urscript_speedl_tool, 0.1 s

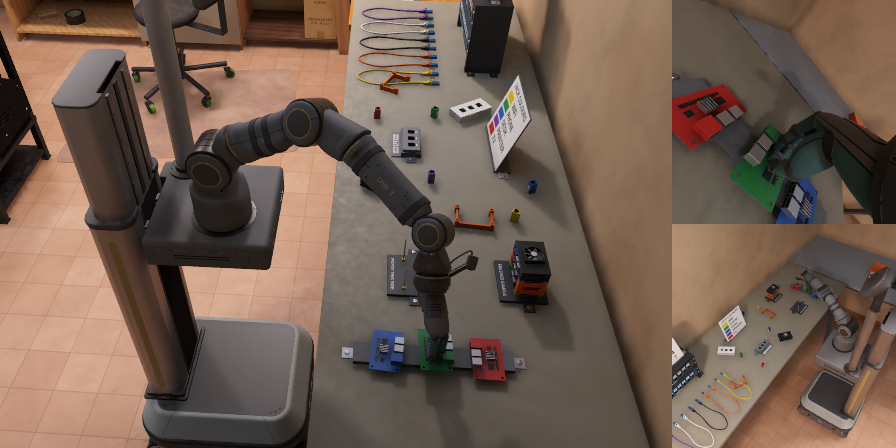R 186 954 655, 0 100 -1, -2 -1 -100, 12, tips 13 27 105, 18 51 105, 3 51 106. Base. Camera 1000, 0 70 71, 100 -1 0

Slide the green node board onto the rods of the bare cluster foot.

speedl(in_tool([-0.006, -0.013, -0.053, 0.00, 0.10, -0.72]), a=5)
rq_move(255)
set_thumb([0.000, 0.000, 0.000])
set_index([0.000, 0.000, 0.000])
set_middle([0.000, 0.000, 0.000])
set_base([0.000, 0.000, 0.00])
